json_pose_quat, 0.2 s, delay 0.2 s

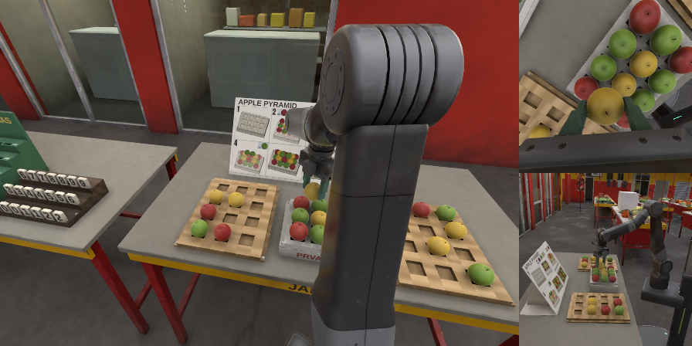R 466 234 149, 0 0 -100, -38 -92 0, 55. Base. Camera -97 50 626, 67 45 -59, 56 -83 0
{"arm": {"position": [0.466, 0.234, 0.149], "rotation": [0.000, 0.981, -0.196, -0.002], "gripper": 0.055}, "base": [0.000, 0.000, 0.000]}

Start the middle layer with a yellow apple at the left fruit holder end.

{"arm": {"position": [0.468, 0.234, 0.111], "rotation": [0.001, 0.981, -0.191, 0.003], "gripper": 0.051}}
